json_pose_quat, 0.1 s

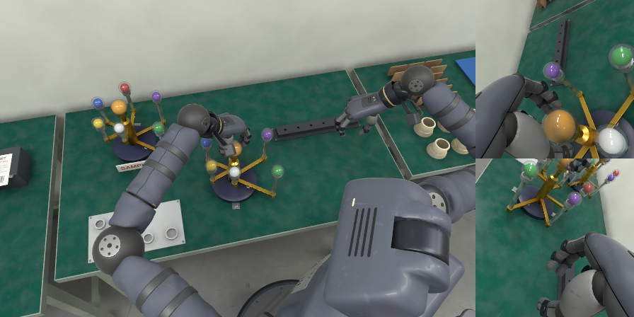R 317 -411 203, -1 0 -100, 71 70 0, 37, tips 15 21 124, 24 73 125, 6 73 125, -10 41 66, -22 39 59. L 502 -116 207, 0 0 -100, 1 100 0, 46, tips 15 -15 124, 24 -76 125, 6 -76 125, -10 -43 56, -22 -42 51. Base. Camera 98 242 1008, 39 -36 -85, -67 -74 1
{"right": {"position": [0.317, -0.411, 0.203], "rotation": [0.003, -0.385, -0.923, 0.001], "gripper": 0.037, "thumb": [0.015, 0.021, 0.124], "index": [0.024, 0.073, 0.125], "middle": [0.006, 0.073, 0.125], "ring": [-0.010, 0.041, 0.066], "little": [-0.022, 0.039, 0.059]}, "left": {"position": [0.502, -0.116, 0.207], "rotation": [0.001, -0.006, -1.000, 0.001], "gripper": 0.046, "thumb": [0.015, -0.015, 0.124], "index": [0.024, -0.076, 0.125], "middle": [0.006, -0.076, 0.125], "ring": [-0.010, -0.043, 0.056], "little": [-0.022, -0.042, 0.051]}, "base": [0.000, 0.000, 0.000]}

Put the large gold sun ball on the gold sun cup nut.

{"right": {"position": [0.316, -0.411, 0.203], "little": [-0.021, 0.039, 0.059]}, "left": {"gripper": 0.050, "thumb": [0.015, -0.013, 0.124], "index": [0.024, -0.079, 0.125], "middle": [0.006, -0.079, 0.125], "ring": [-0.011, -0.042, 0.056], "little": [-0.021, -0.041, 0.052]}}
